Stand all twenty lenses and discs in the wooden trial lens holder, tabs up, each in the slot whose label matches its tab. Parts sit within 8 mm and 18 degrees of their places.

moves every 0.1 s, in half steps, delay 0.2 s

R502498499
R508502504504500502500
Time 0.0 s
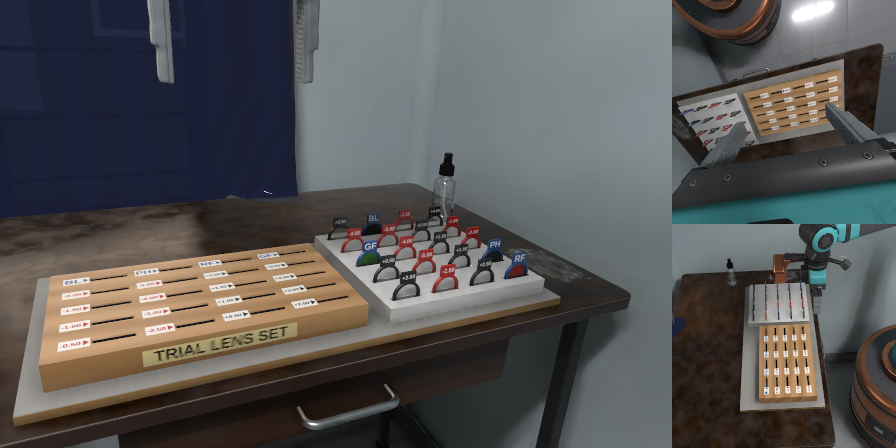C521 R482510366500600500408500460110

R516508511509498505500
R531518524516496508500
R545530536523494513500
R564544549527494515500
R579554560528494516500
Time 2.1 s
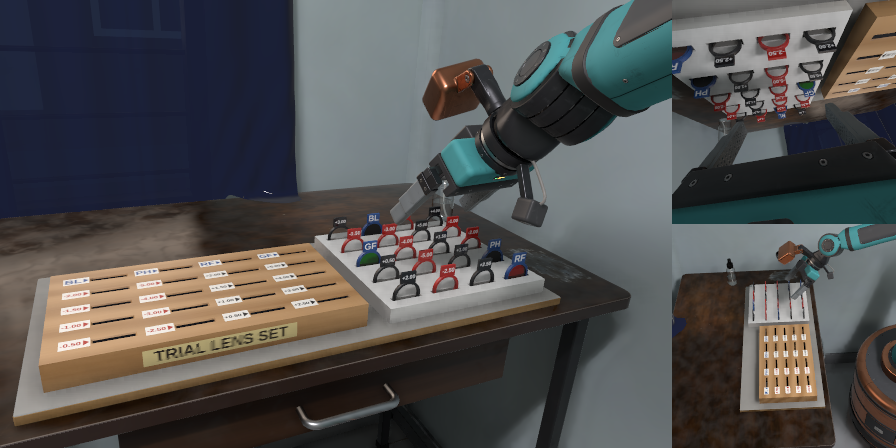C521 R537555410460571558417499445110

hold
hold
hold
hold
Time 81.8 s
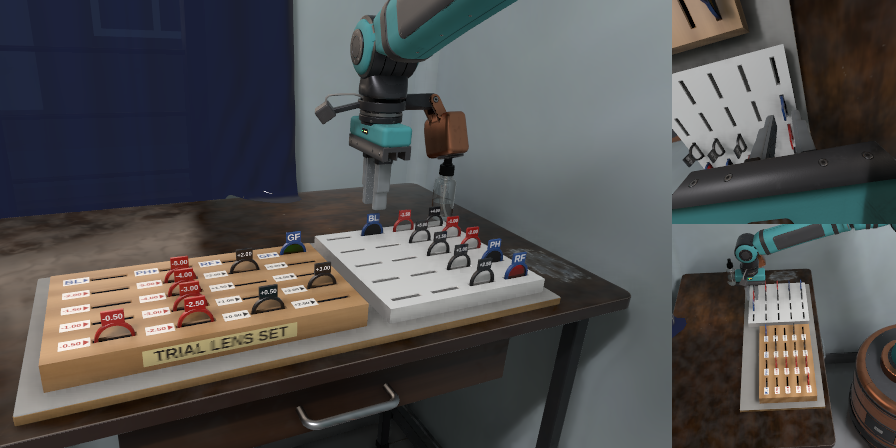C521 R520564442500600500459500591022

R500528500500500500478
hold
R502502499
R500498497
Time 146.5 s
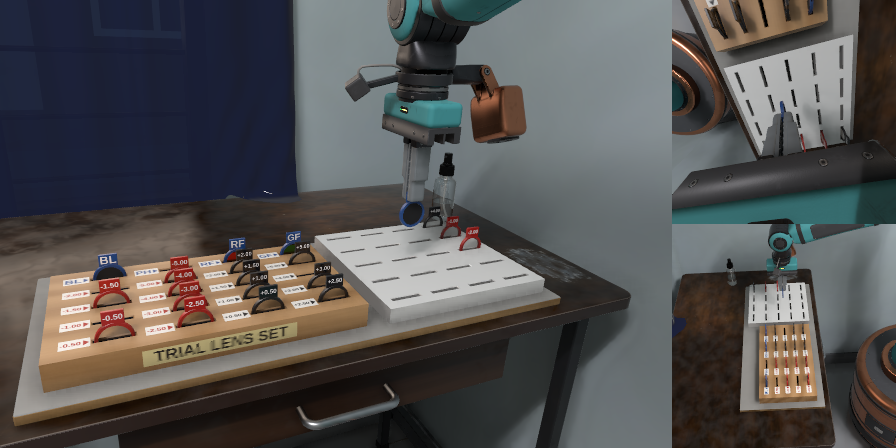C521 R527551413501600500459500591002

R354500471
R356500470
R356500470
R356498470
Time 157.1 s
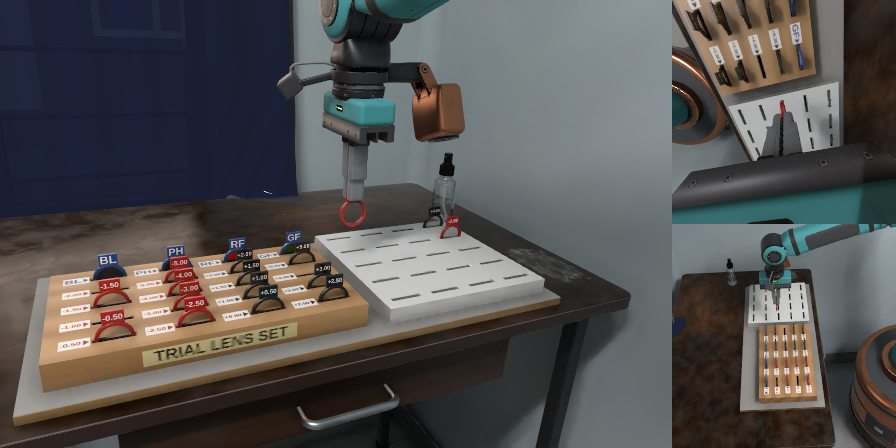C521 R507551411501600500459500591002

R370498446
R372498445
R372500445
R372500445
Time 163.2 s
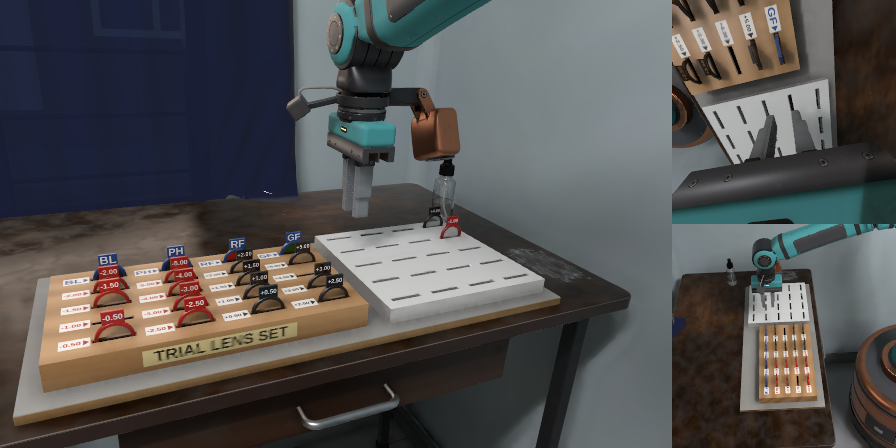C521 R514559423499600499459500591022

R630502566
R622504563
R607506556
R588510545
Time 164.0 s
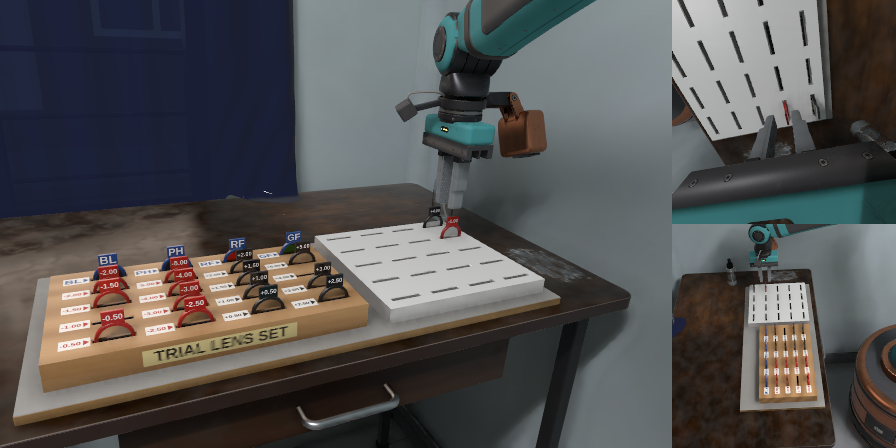C521 R550561441499600499459500591022

hold
hold
R500498497
hold
hold
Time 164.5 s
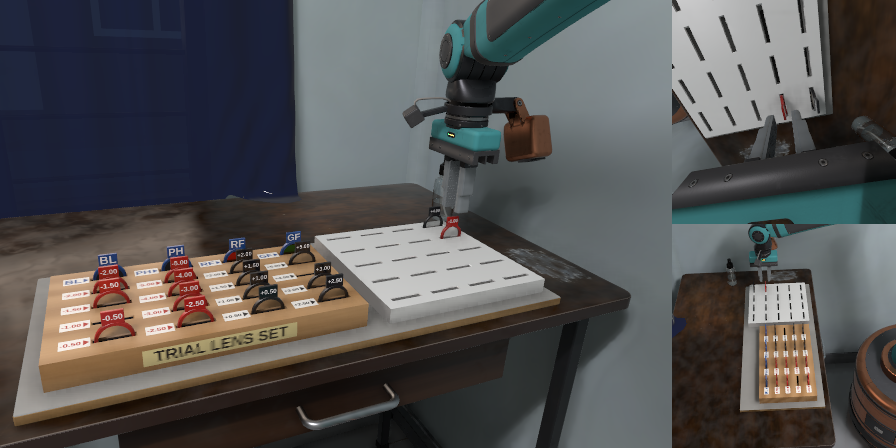C521 R552563443500600500459500591022

hold
R499498498
R498498497
hold
R498498497
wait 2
R499518498
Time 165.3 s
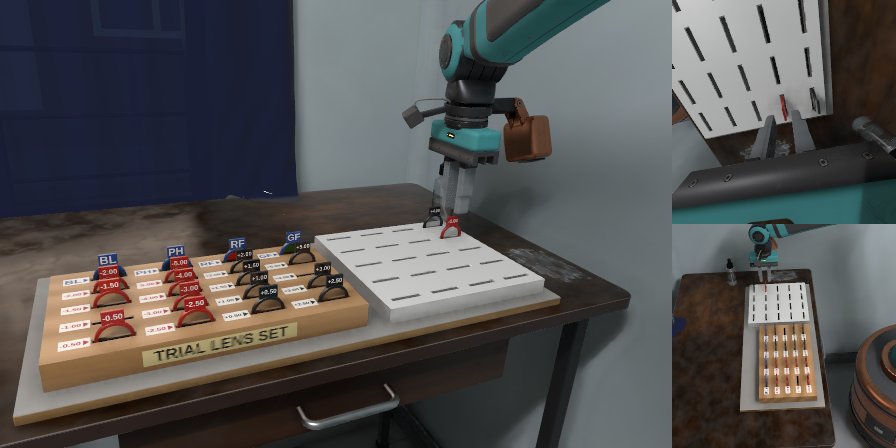C521 R552563443500600500459500591022

R499534498
R499538498
R499528498500500500478
hold
R499502498
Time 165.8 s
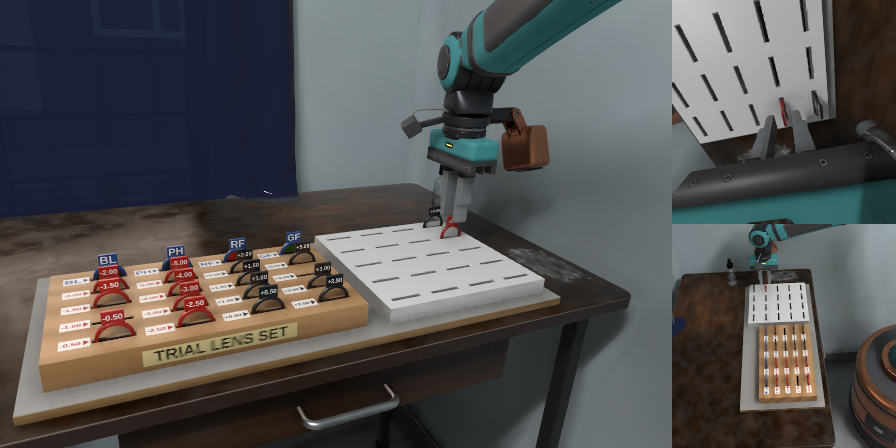C521 R551569443500600500459500591022

hold
hold
R500498497
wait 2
R500484497
R498468497
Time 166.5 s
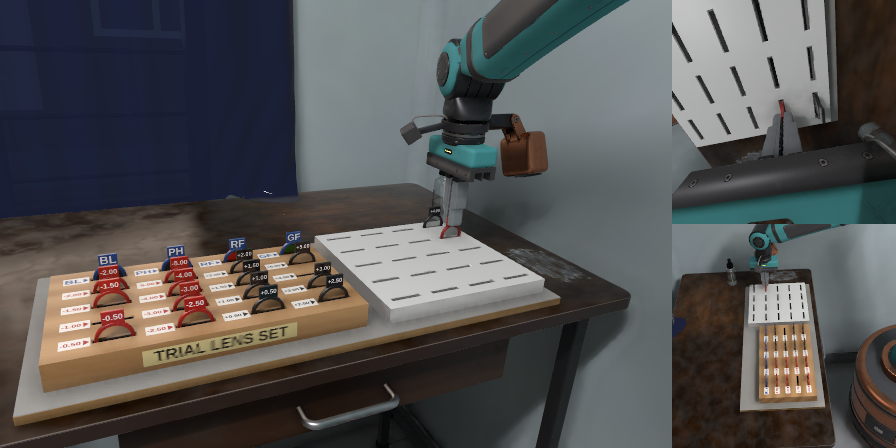C521 R551569443500600500459500591002

R496440495
R487422490
R462416471
R434424450
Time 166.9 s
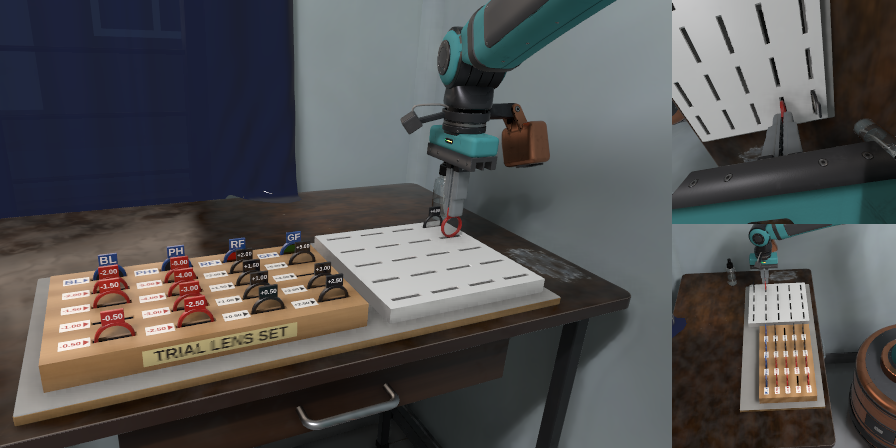C521 R551564442500600500459500591002

R407444433
R396464421
R388484417
R387492416
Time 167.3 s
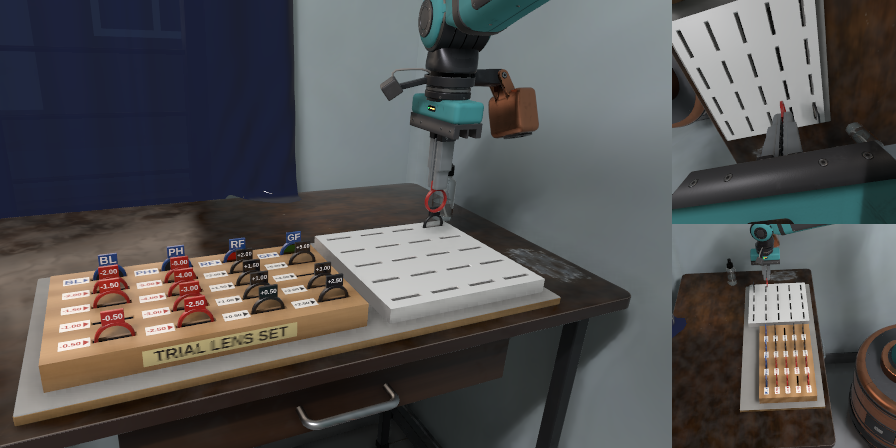C521 R540552435500600500459500591002

R387498416
R385498414
R384498415
R384500415
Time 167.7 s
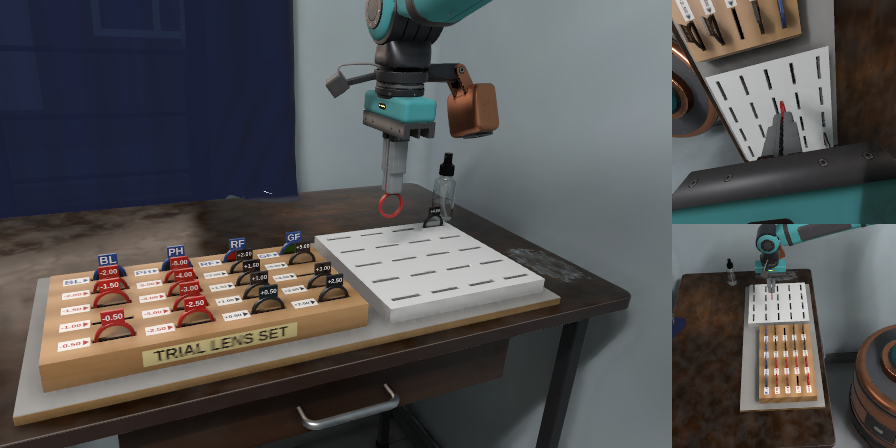C521 R522551421501600500459500591002

R385498417
R387500416
R385500414
R385500414
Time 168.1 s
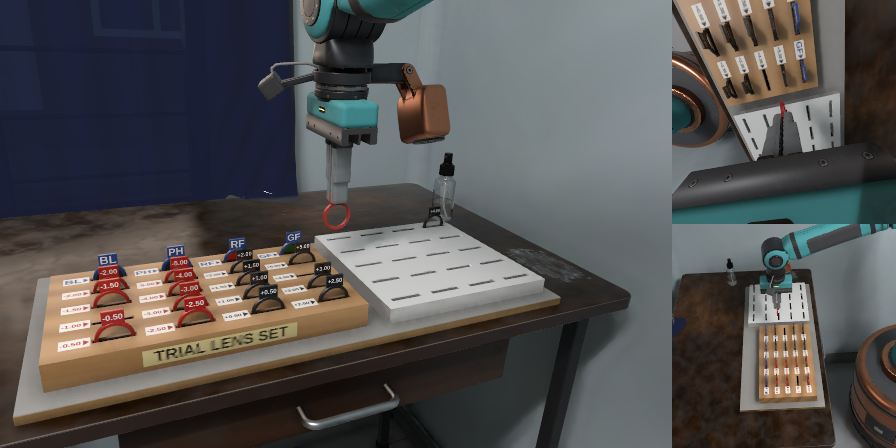C521 R502551407501600500459500591002

R385498414
R387498416
R387500416
R385500417
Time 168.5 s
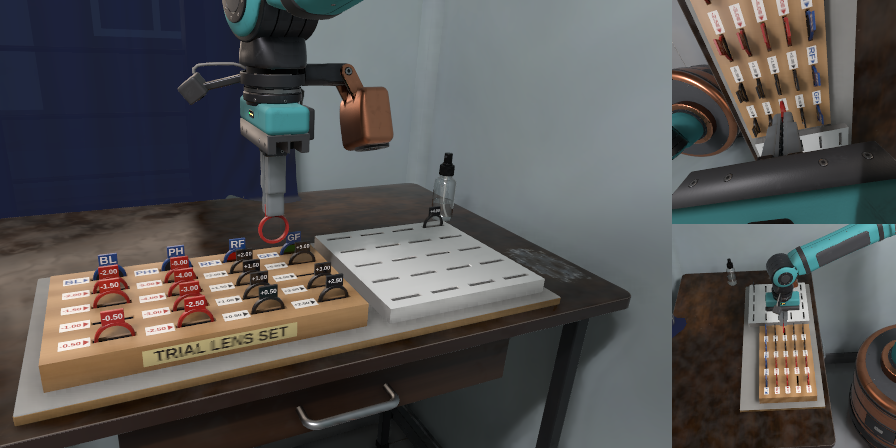C521 R483551393501600500459500591002

R385500417
R388500417
R398502424
R413504433
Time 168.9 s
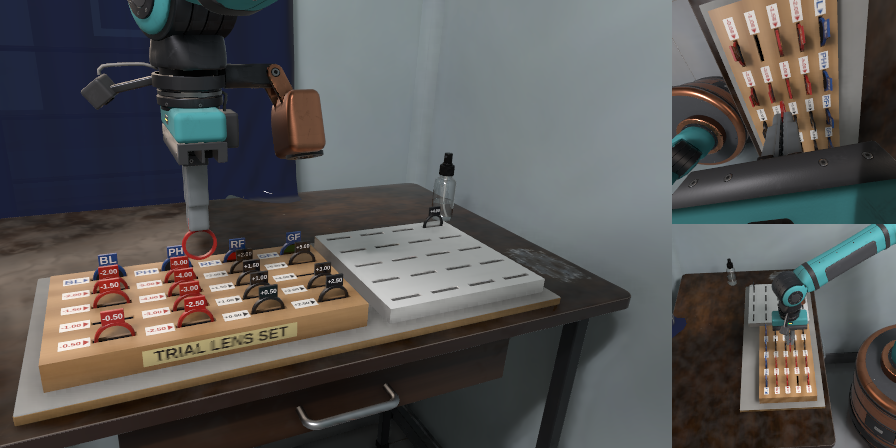C521 R462551378501600500459500591002

R432506449
R448508462
R467508477
R482506486
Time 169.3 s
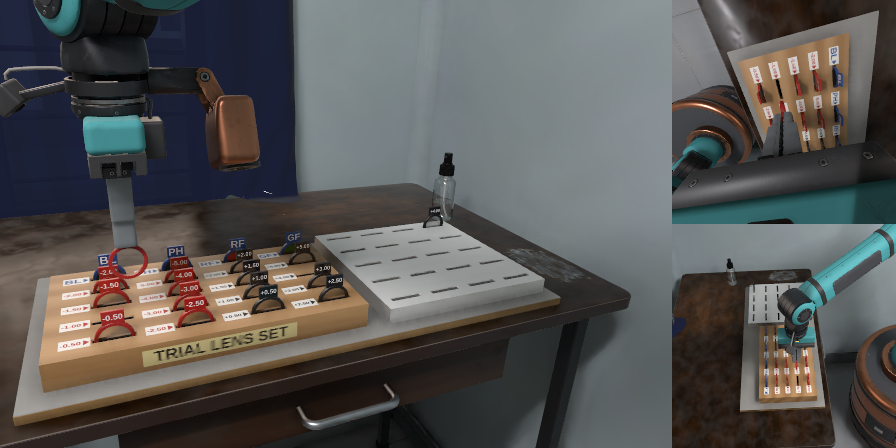C521 R450552369501600500459500591002

hold
hold
hold
hold
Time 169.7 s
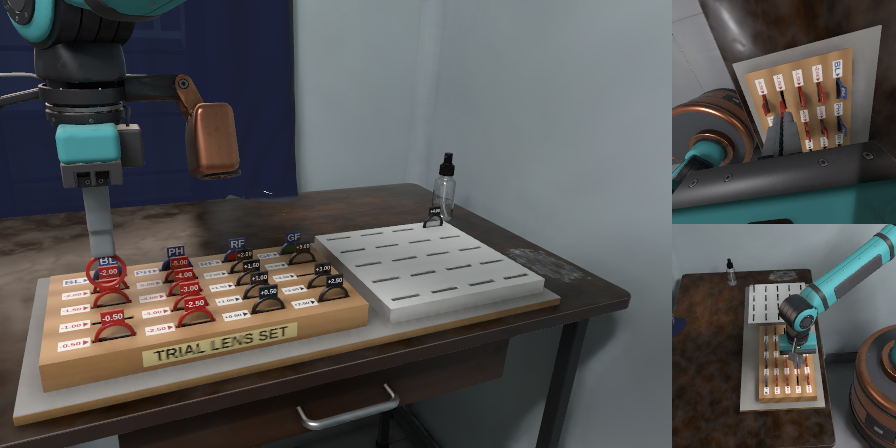C521 R447553367500600500459500591002

hold
hold
R506498501
hold
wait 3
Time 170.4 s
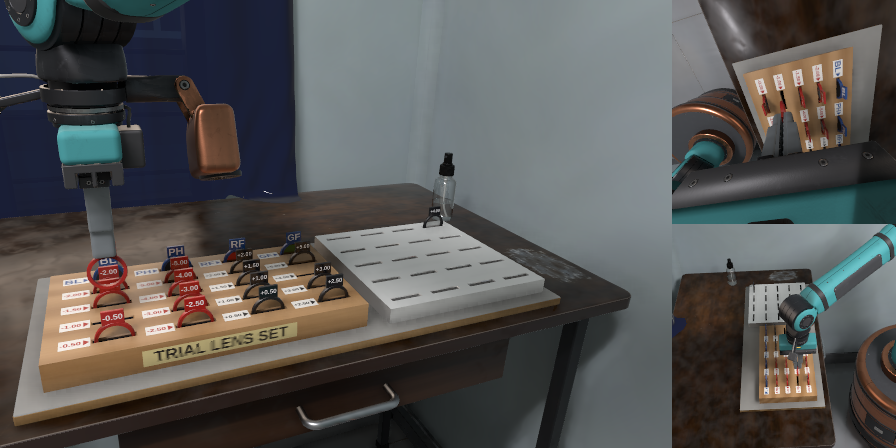C521 R447554367500600500459500591002

R502516499
R502536499
R502550499
R502552499
R503546498
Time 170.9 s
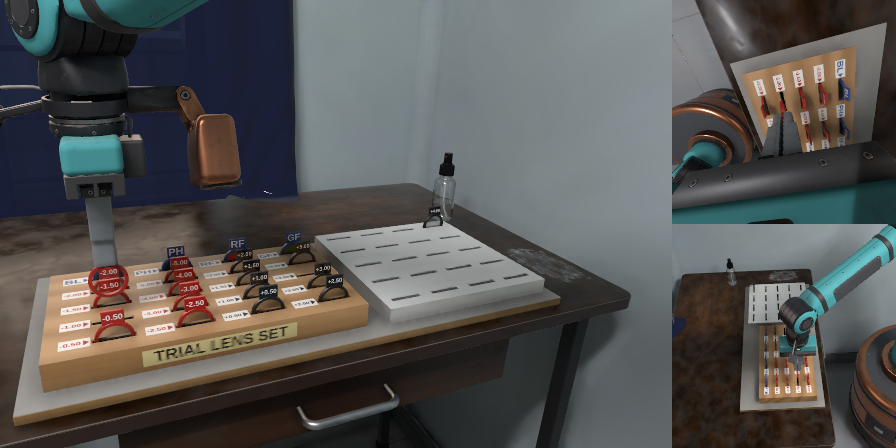C521 R447557367500600500459500591002

R502540499
R503532498
R503528500
R503514500
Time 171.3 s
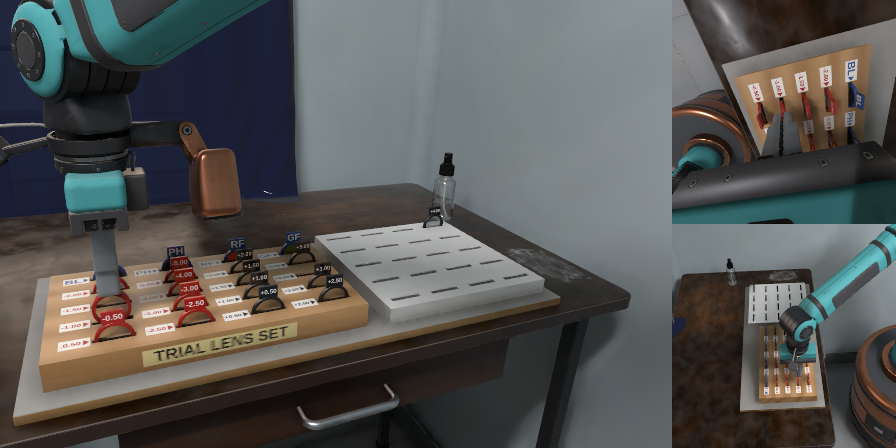C521 R447566367500600500459500591002

hold
R502500499
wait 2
R502500499500500500520
hold
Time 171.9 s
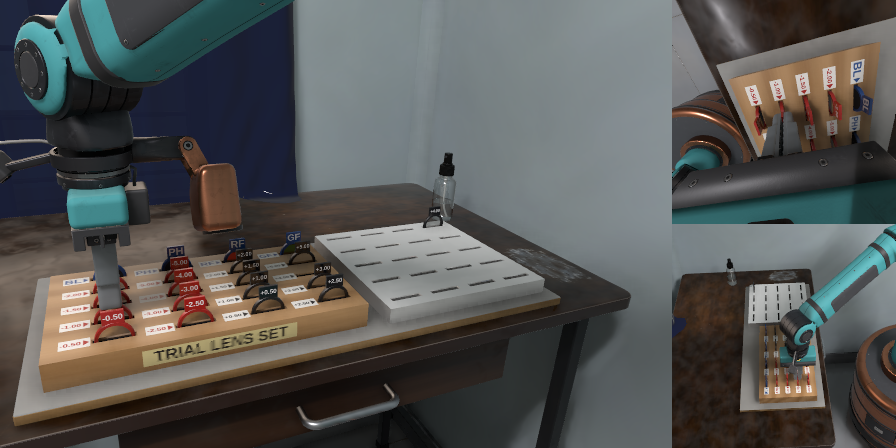C521 R447568367500600500459500591002

hold
hold
R504490499
R503478500
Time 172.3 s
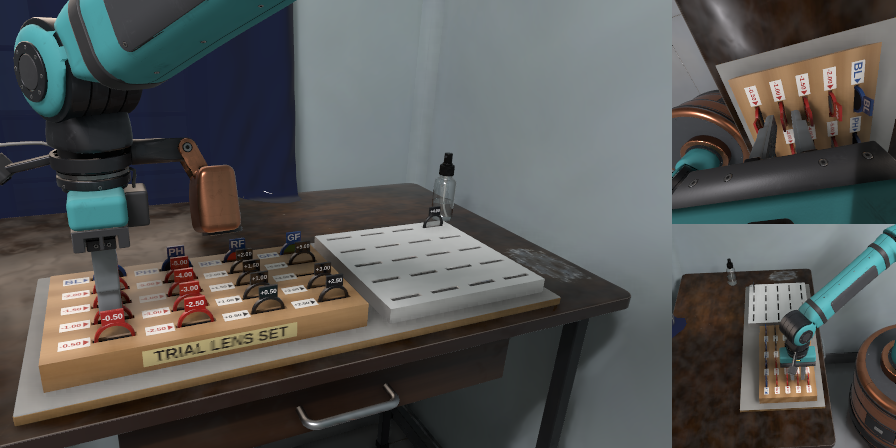C521 R447568367500600500459500591022

R511462507
R526450520
R549452540
R576464562
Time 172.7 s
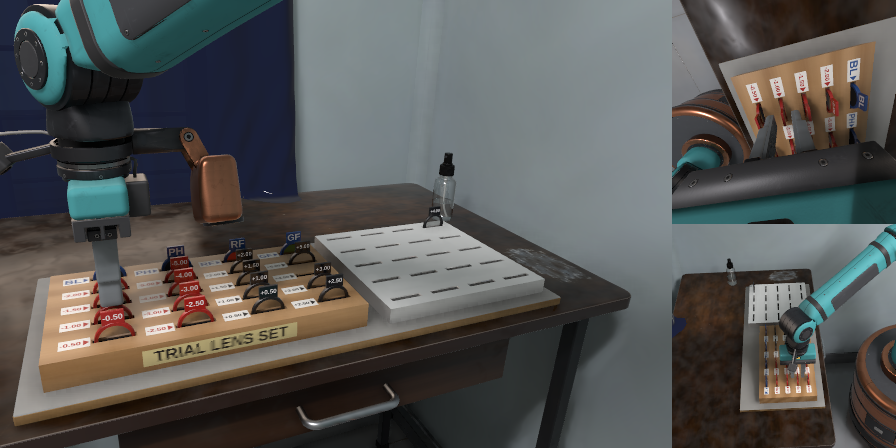C521 R448565368500600500459500591022

R594480579
R603490587
R605494590
R607496589
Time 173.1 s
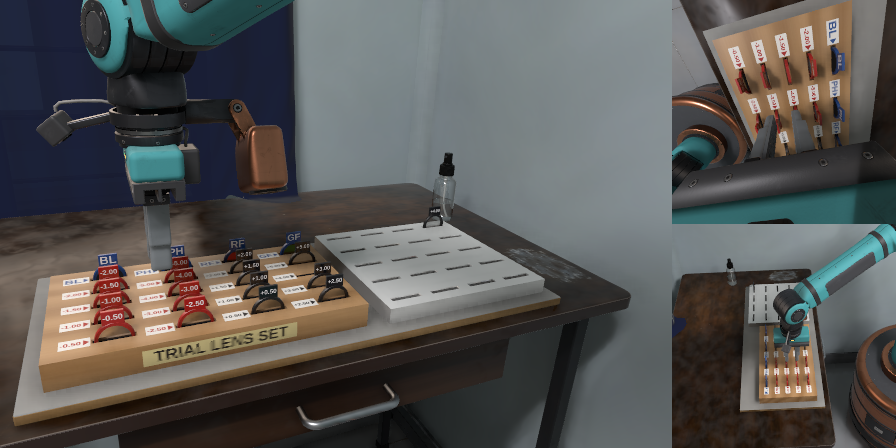C521 R460560378500600499459500591022

R607496589
R608498591
R607498592
R607498592
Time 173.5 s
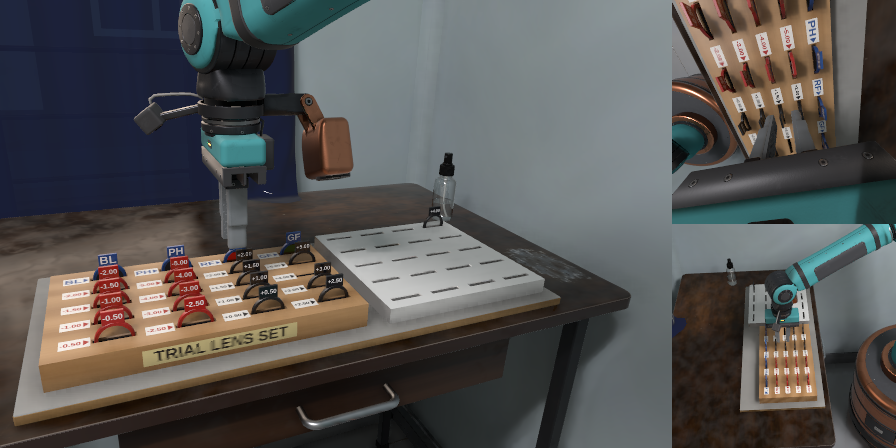C521 R479559395500600499459500591022

R607498592
R608498591
R608498591
R607498589
